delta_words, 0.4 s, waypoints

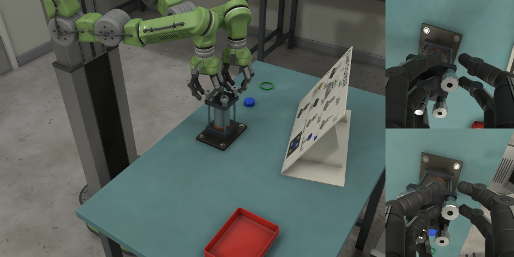R 6 747 1159, 0 100 0, -93 0 38, 21, tips 18 -19 146, 18 18 146, -18 20 147, -18 -20 147. L 109 747 1206, 0 100 0, 92 0 -38, 21, tips 19 18 147, 18 -19 146, -18 -20 147, -18 20 147. Base. Camera 935, -3 61 79, 100 5 0

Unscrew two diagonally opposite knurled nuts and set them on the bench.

R left 6 away 4 cw 23 open 14t500494500i500507500m500505499r500494499 L right 6 down 1 near 4 cw 23 open 13t500507500i500494500m500494499r500505499 B500500500
